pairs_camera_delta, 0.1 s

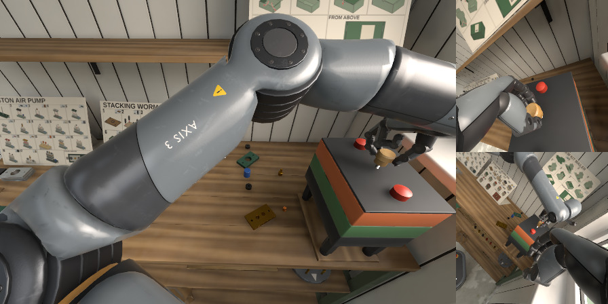R 397 156 94, 0 74 67, -17 -66 73, 24, tips 16 26 124, 25 67 124, 6 67 125, -13 40 66. L 364 5 427, 1 74 68, 48 59 -65, 27, tips 17 -24 123, 25 -67 125, 6 -68 124, -14 -43 56. Base. Head 30 42. Camera 618, 0 -74 -67

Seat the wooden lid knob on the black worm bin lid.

R: position x=+0 y=+0 z=+0 grip=-1 thumb thumb_x=+0 thumb_y=-1 thumb_z=+0 index index_x=+0 index_y=+1 index_z=+0 middle middle_x=+0 middle_y=+0 middle_z=+0 ring ring_x=+0 ring_y=+0 ring_z=+0 | L: position x=+0 y=+1 z=+1 rotation rx=-0.5 ry=+0.0 rz=+0.0 grip=-14 thumb thumb_x=+4 thumb_y=-30 thumb_z=-11 index index_x=-1 index_y=+17 index_z=-5 middle middle_x=+0 middle_y=+16 middle_z=-6 ring ring_x=+0 ring_y=+0 ring_z=+0 | base forward=+0 left=+0 turn_left=+0.0
